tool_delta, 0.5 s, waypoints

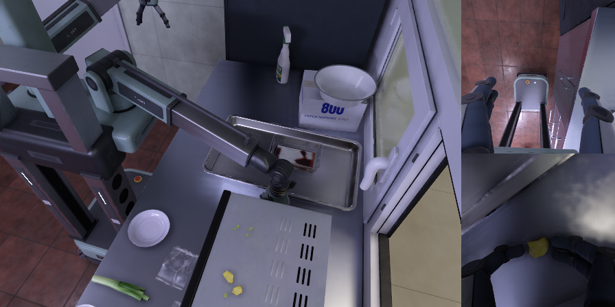R 140 976 581, 0 100 0, 66 0 -75, 37, tips 0 -28 130, 12 27 130, -12 27 131. L -384 676 1453, 0 100 0, 96 0 -28, 126, tips 0 75 145, 12 -74 147, -12 -74 147. Camera 1776, -1 74 67, 100 2 0

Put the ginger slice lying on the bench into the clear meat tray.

R500500500500500500485t500506500i500492500m500490500
